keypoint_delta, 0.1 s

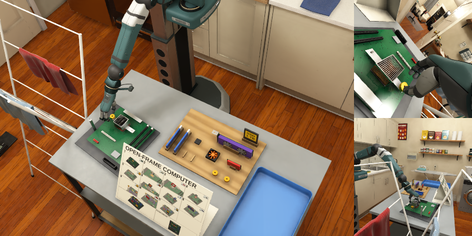R -468 1472 1058, -10 99 3, -51 -3 -86, 34, tips 15 22 124, 24 72 125, 6 72 125. Base. Camera 1547, -8 82 57, 100 9 0

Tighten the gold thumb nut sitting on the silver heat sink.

R511503503482498508490498503t500500500i500500500m500500500 B500500500
